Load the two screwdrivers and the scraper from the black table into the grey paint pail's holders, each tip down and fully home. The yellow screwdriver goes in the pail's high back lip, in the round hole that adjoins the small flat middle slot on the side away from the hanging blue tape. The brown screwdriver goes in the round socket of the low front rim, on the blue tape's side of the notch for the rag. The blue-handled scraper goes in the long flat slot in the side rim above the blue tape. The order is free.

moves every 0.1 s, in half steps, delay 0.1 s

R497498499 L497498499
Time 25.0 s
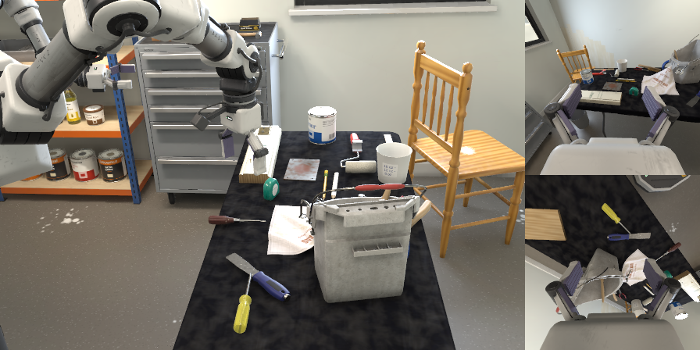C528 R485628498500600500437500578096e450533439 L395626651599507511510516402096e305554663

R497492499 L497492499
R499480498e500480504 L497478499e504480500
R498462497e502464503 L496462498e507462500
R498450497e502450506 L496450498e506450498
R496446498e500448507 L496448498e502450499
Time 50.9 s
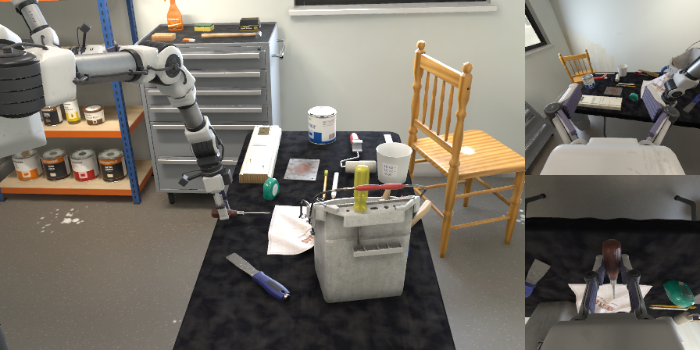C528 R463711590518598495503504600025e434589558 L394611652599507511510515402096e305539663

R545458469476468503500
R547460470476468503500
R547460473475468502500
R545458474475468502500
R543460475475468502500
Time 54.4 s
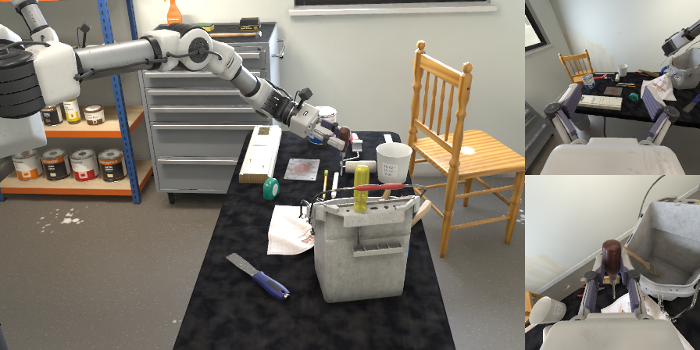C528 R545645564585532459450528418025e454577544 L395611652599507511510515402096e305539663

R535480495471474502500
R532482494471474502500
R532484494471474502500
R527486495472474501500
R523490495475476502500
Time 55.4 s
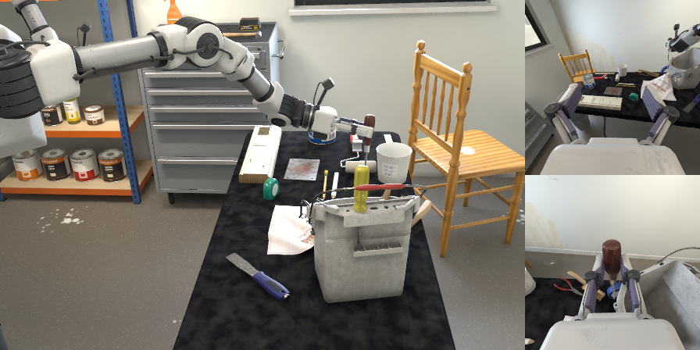C528 R559640563596522485488483402025e460574536 L395611652599507511510516402096e305540663

R497512492
R497506495
hold
R498500497
hold
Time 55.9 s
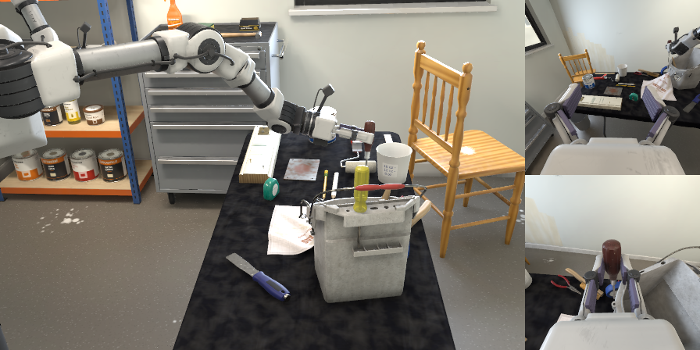C528 R559644562596522485490481402025e461576536 L395611652599507511510516402096e305539663

hold
R498498497502500499500
hold
hold
R488506496
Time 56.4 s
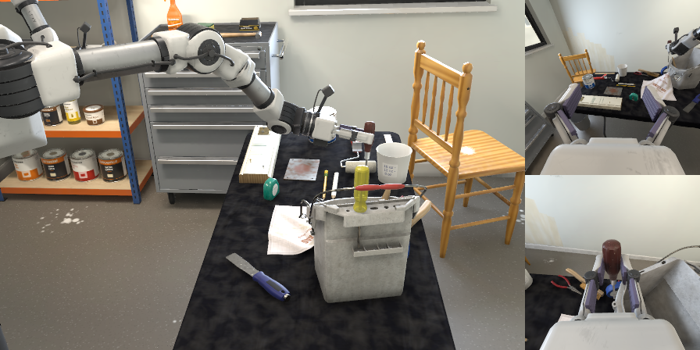C528 R559644562597522485489481402025e461577536 L395611652599507511510516402096e305540663

R481514496
R485518495
R497516495
R503512493
R503508493
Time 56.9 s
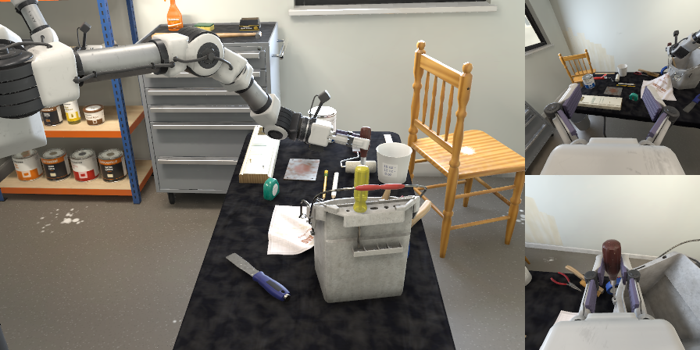C528 R556648562597521485489482402025e460579536 L395611652599507511510515402096e305540663

R500506493
R500504496
R500506496
R500506496
R498504494
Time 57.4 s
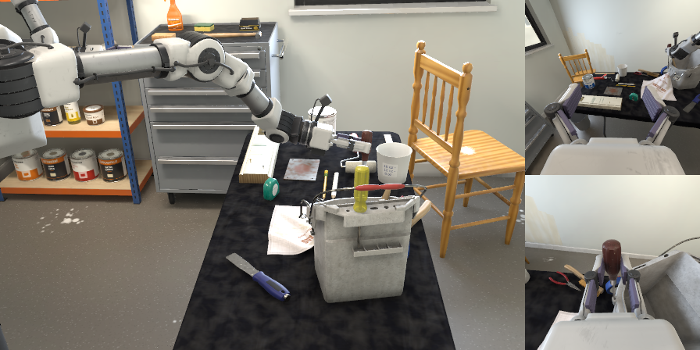C528 R557650562597522485489481402025e460581536 L395611652599507511510516402096e305540663

hold
hold
hold
R497508495
R496520493
R494538490
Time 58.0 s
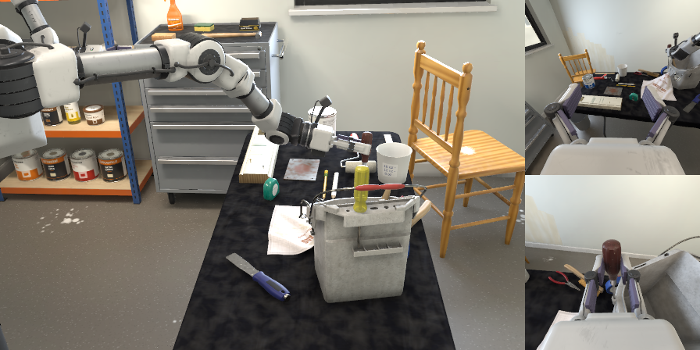C528 R557651561597522485489482402025e460582536 L395611652599507511510516402096e305539663

R494550487
R494558487
R494556487
R495542489
R496528490
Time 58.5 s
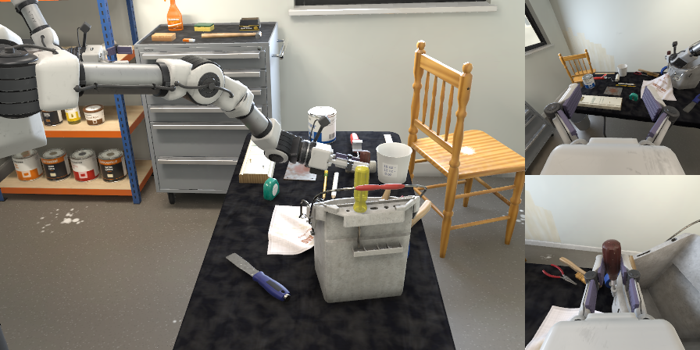C528 R556663559596522485489481402025e459595534 L395611652599507511510516402096e305539663

R496516493
R497510495
hold
hold
hold
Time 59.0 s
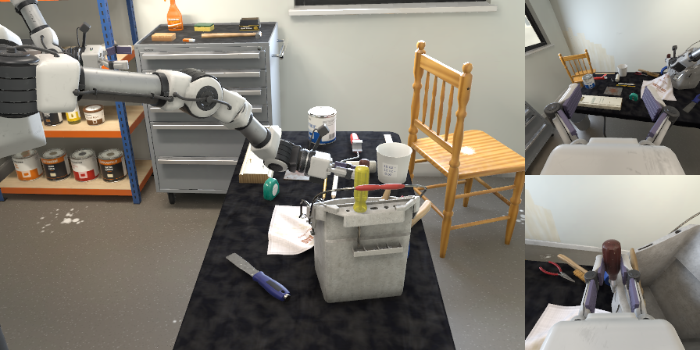C528 R556668558597521485489481402025e458601533 L394611652599507511510515402096e305539663

R498506497501500502517
hold
hold
R500496496501500502500
R494494494
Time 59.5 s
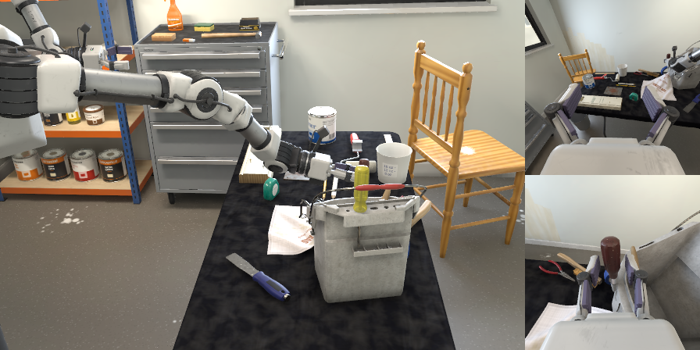C528 R556670558597521485489482402042e458602533 L395612652599507511510515402096e305539663

R479490497
R461488501
R439486505502504503500
R422486504504508510516
R423488499508514516500
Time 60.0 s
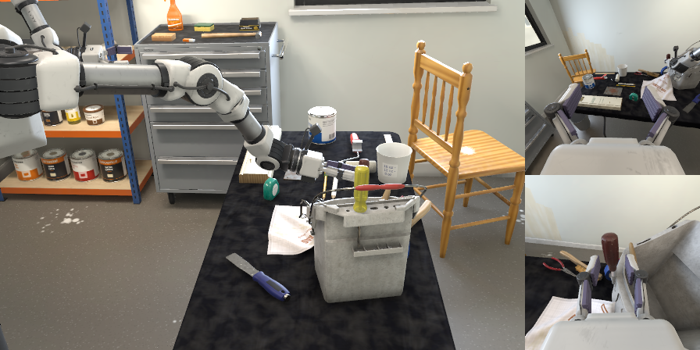C528 R549668559596523485489482402042e458593537 L395611652599507511510516402096e305540663

R431494492511520524500
R438498488514524529500
R439502486515524531500
R439506486515524531500
R438508485515524531500
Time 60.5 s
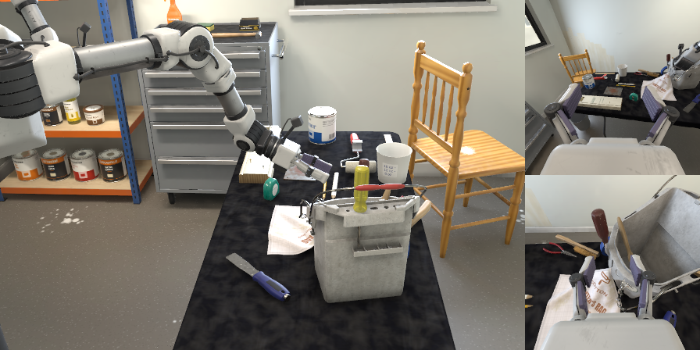C528 R531666558586543474477489403058e454575544 L395611652599507511510515402096e305539663

R437508483515524531500
R438510480517524530500
R441514481517522530500
R441516478515522531500
R443518477515522531500
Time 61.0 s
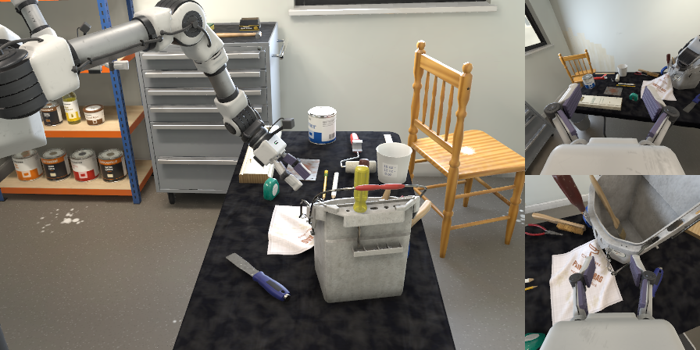C528 R515669555567567467461494408058e451564546 L394611652599507511510515402096e305539663

R446522475517524530500
R450526473518524531500
R452526469518522531500
R454528468518522531500
R457530466517522530500
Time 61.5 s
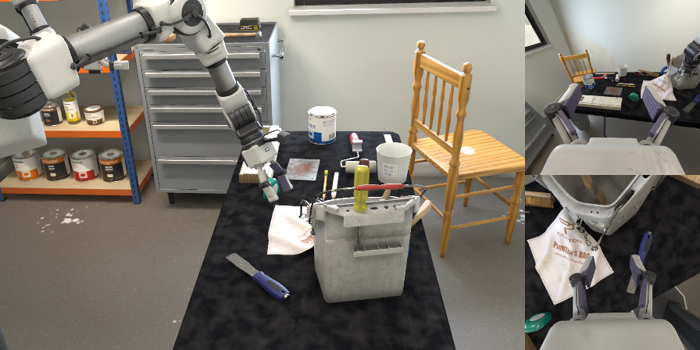C528 R502675549540586467445494417058e453558543 L395611652599507511510515402096e305539663

R461532465517522530500
R465534463519520530500
R468534461521520529500
R470534457523520528500
R473536453522518527500
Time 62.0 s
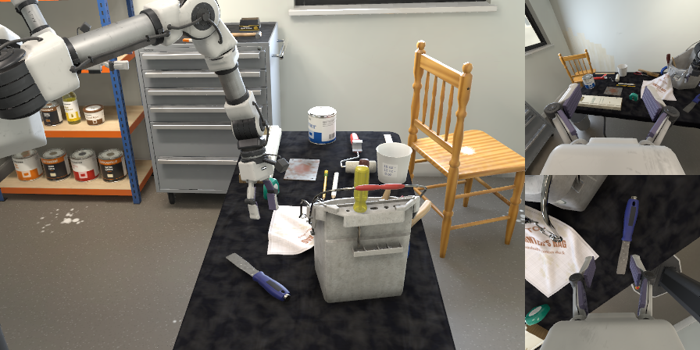C528 R493683542514596476434491426058e461558533 L394611652599507511510515402096e305539663

R479536452523518525500
R485534450526518522500
R492534450527516521500
R501532450528512518500
R510528453529508515500
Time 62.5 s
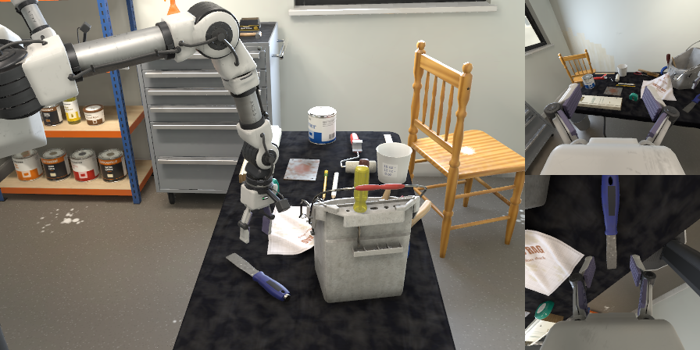C528 R487692530490599496424490436058e472564516 L395611652599507511510516402096e305539663

R518522460529504512500
R520518468527502509500
R519512478522500505500
R516506485515498502500
R511502491510498501500
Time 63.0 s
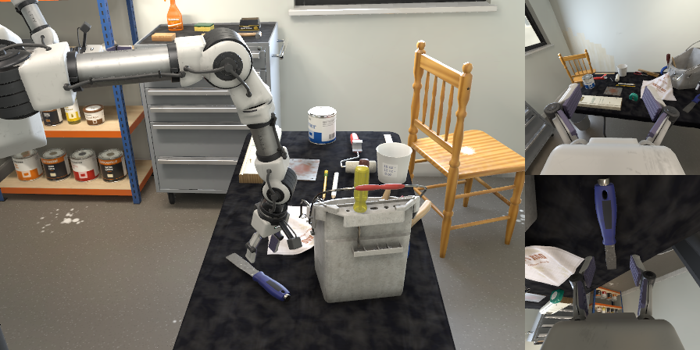C528 R492699520479595522422497438058e478573498 L395611651599507511510516402096e305539663

R504500495506500498500
hold
hold
hold
hold
hold
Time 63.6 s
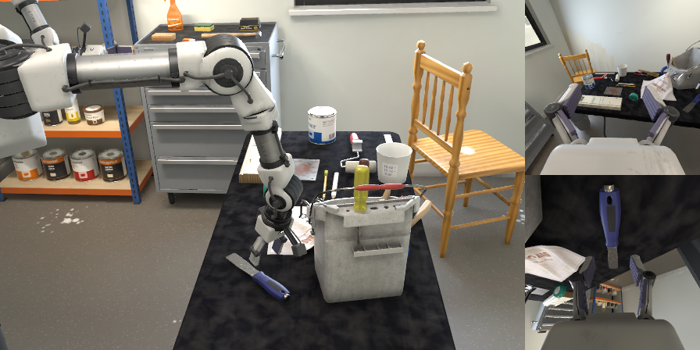C528 R493699518479594527422500437058e478574495 L395611651599507511510516402096e305539663

R496500500
hold
hold
hold
R500534500
R500570500
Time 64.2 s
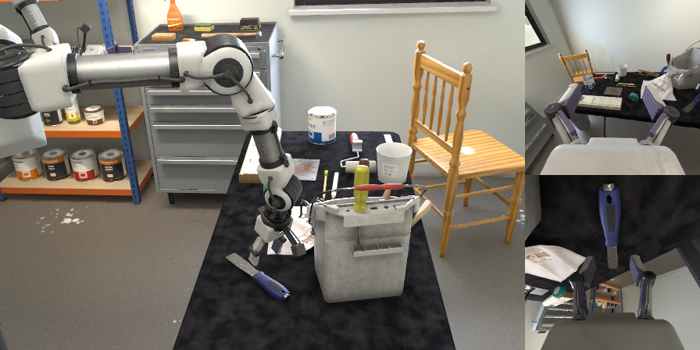C528 R493700519479594527422500437058e478574495 L395611651599507511510516402096e305539663

R498582501
R500570500500500500500
R499554498
R497536499
R497524499
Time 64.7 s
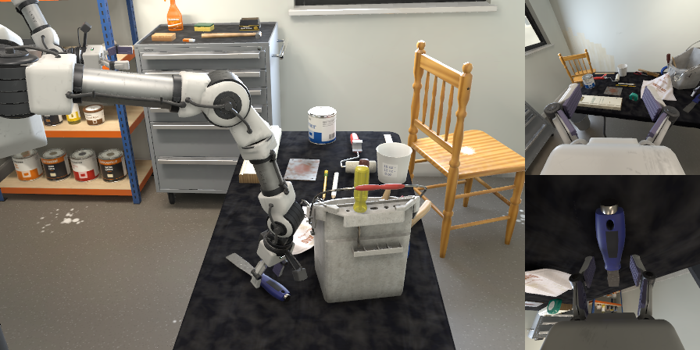C528 R493718519478594526422499437058e476593501 L395611652599507511510516402096e305539663

R499516498
R499508498
hold
hold
R499498498500500500460
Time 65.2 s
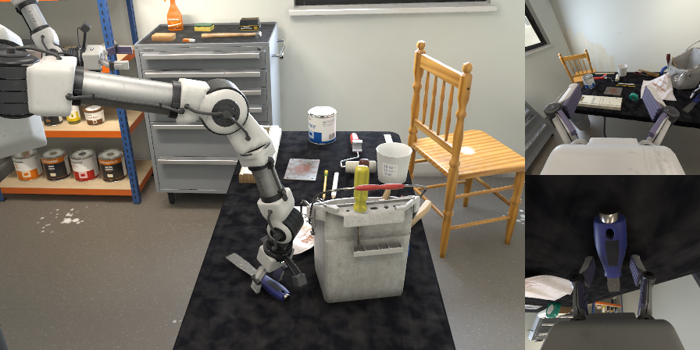C528 R493721519478594527422500437058e474597501 L395611652599507511510516402096e305539663

R499498498500500500460
R499498498500500500460
R496498498500500500460
R496500498
hold
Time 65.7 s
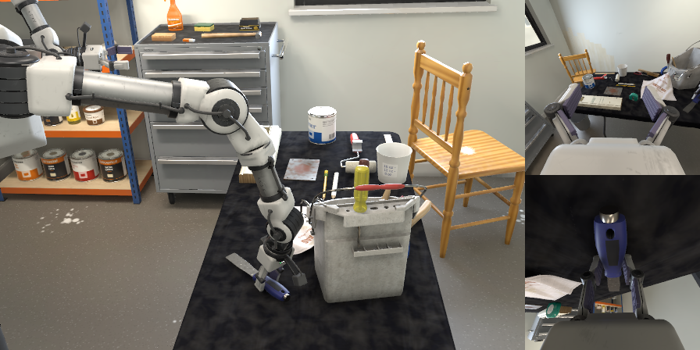C528 R493721519478594527422500437033e474597501 L395611652599507511510516402096e305539663

R499500498
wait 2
R499480498
R499458498
R490432504492498495500
R481412512484496489500
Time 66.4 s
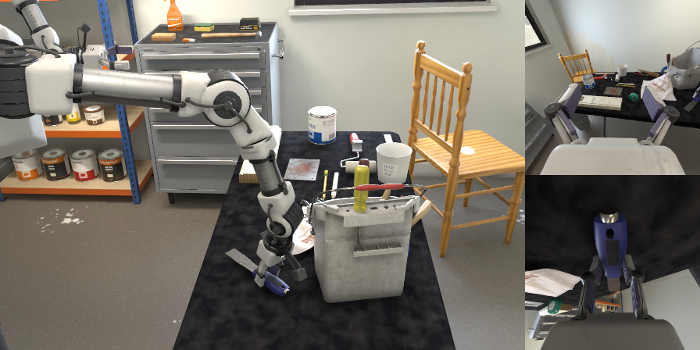C528 R493716519479594526422500437033e476593501 L395611652599507511510516402096e305539663

R475396523480494484500
R475392528481492481500
R485396529485488481500
R500400531490486480500
R517402530494482483500
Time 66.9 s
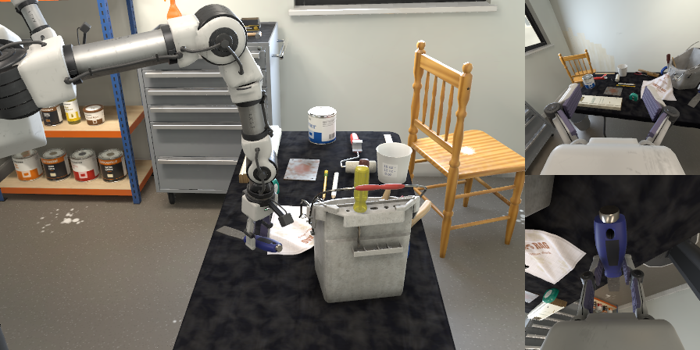C528 R489690525493599511427503432033e475563505 L395611652599507511510515402096e305539663

R531404526494480483500
R546402520493478481500
R556402517491478478500
R562406512490478473500
R567408512489478471500
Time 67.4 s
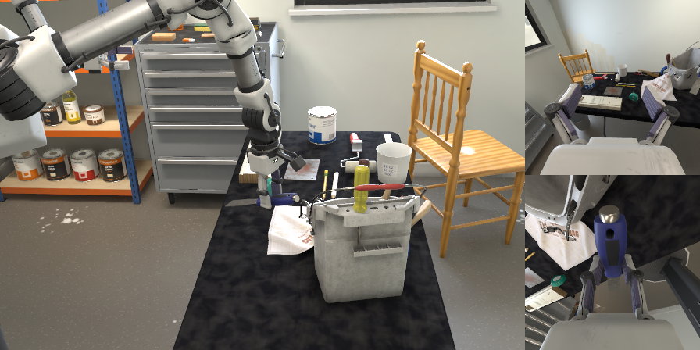C528 R500665532509599505442509419033e469541506 L395611652599507511510516402096e305539663

R569410508488480470500
R573410506490480469500
R576412504490480466500
R576414504489482467500
R578412503490482466500
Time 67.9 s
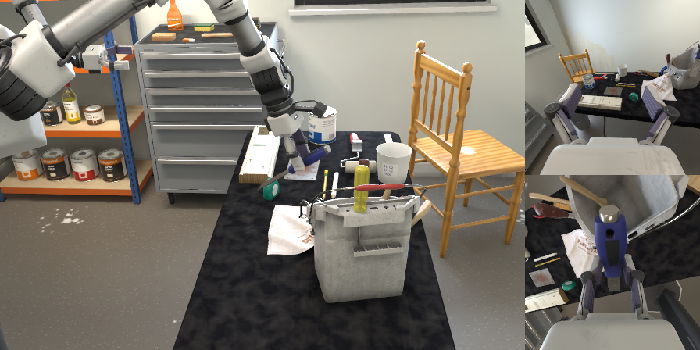C528 R519642534535594500461514409033e463528504 L395611652599507511510516402096e305539663

R578412503490482466500
R577414501490482466500
R580414499489482464500
R579414497490482466500
R579414497490482466500
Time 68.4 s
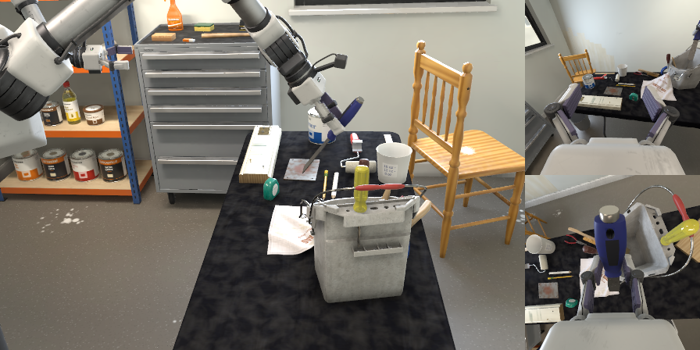C528 R539620534561579499480514403033e460522501 L395611652599507511510516402096e305539663

R580414499492482465500
R577416498492482465500
R579414497491482463500
R578414496489484464500
R578416496490484466500
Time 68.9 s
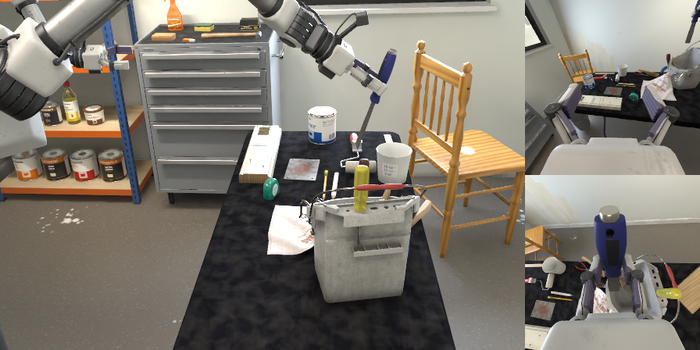C528 R560598534582558505499509400033e461521496 L395611652599507511510516402096e305539663

R574416498490482466500
R561430499493486471500
R544448495493490478500
R523474495497494488500
hold
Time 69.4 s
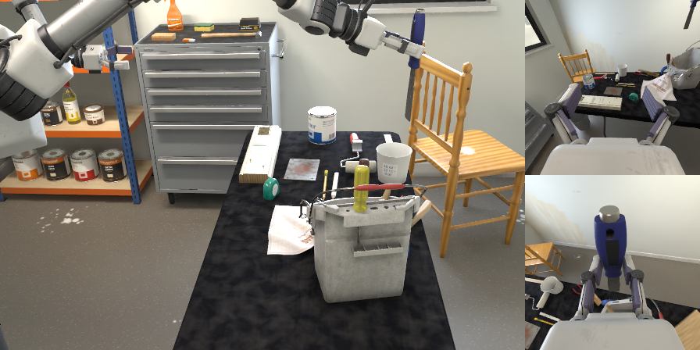C528 R576580534592538511512500401033e463524494 L395611651599507511510516402096e305539663

R497498499
hold
hold
R496502498 L497502499
R496510498e503518508 L497510499e509510499
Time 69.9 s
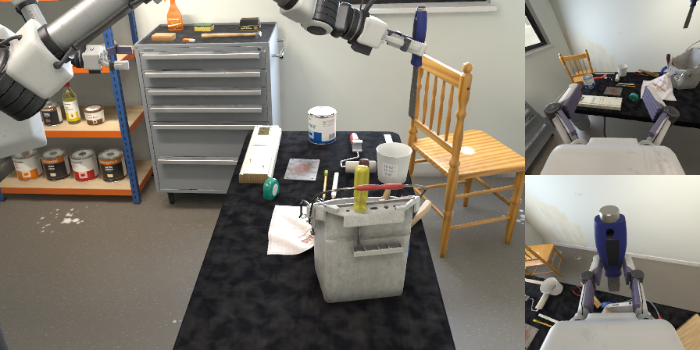C528 R576580534592537512513500401033e464524493 L395611652599507511510516402096e305539663

R498522497e502532506 L498520497e509522499
R498534497e502544506 L498532497e506534498
R496542498e504550507 L497542499e512542500
R496552498e505554508 L497552499e520548502
R496552498e505554508 L497552499e523546502
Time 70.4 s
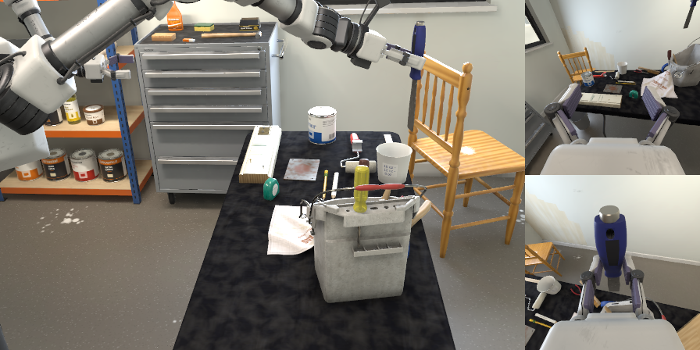C528 R576587534592537512513500401033e464531493 L395618651599507511510516402096e305546663

R496546498e504552507 L497546499e517544501
R496538498e502548506 L496538498e509540499
R496536498e502548506 L496538498e509538499
R496536498e502548506 L496536498e509538499
R496540498e503550508 L497540499e511540498
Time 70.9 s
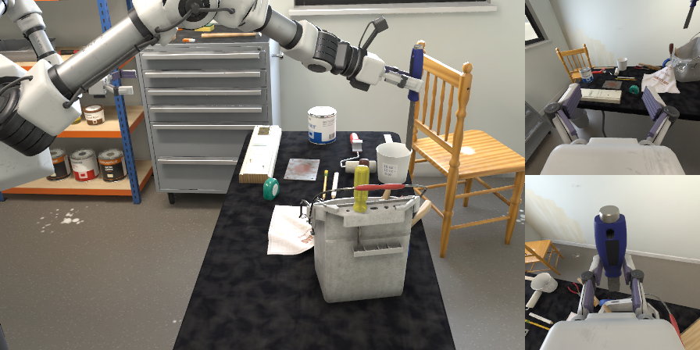C528 R576601534592537512513500401033e464542494 L395632651599507511510516402096e306558663

R499542498e503550508 L499542498e512540500
R499540498e502550506 L499540498e509540499
R496540498e502550506 L497540499e509542499
R496540498e502548506 L497540499e509542499
R496540498e502550506 L496542498e510542501
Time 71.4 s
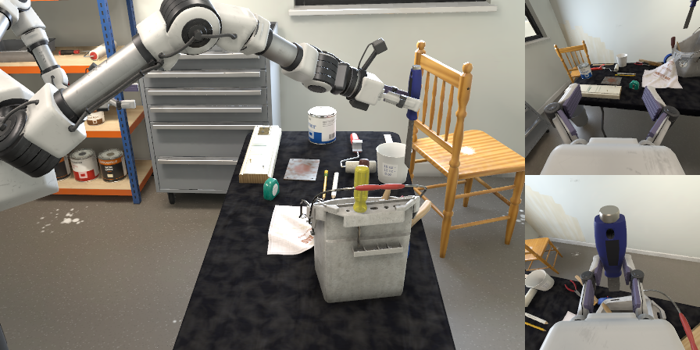C528 R576611534592537512513500401033e464554494 L395642651599507511510516402096e307569663

R496540498e502550506 L497540499e509540499
R496538498e502548506 L497538499e506540498
R498538497e502548506 L497538499e506540498
R498532497e502546506 L496534498e503538498
R496524498e500540504 L499524498e498530497
